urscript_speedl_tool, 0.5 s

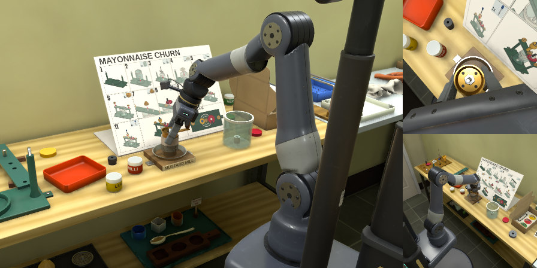R -73 546 1169, -43 90 -5, -10 1 100, 53. Camera 625, 2 42 91, 100 -5 0

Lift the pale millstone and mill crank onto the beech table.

speedl(in_tool([0.034, 0.000, -0.072, 0.00, 0.00, 0.00]), a=5)
rq_move(155)
